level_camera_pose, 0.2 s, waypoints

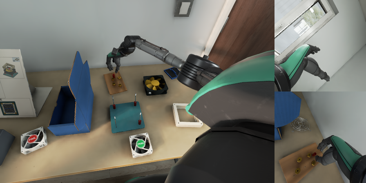R -117 496 605, -8 99 -11, -81 0 59, 23, tips 15 28 124, 23 66 126, 7 66 125, -10 40 66, -22 39 59. L -579 -176 -57, -56 -15 81, 77 27 58, 96, tips 15 12 123, 21 -106 124, 4 -106 125, -13 -107 122, -28 -104 102. Base. Head -39 46. Camera 567, 3 75 66, 100 -4 0
R471624401492599489419500559023t500500500i500500500m500500500r500500500l500500500 L355456236444485581577527558096t500500500i500500500m500500500r500500500l500500500 B500500500 E500500

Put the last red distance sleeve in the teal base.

R470628401492599489419500559024i500499500m500501500
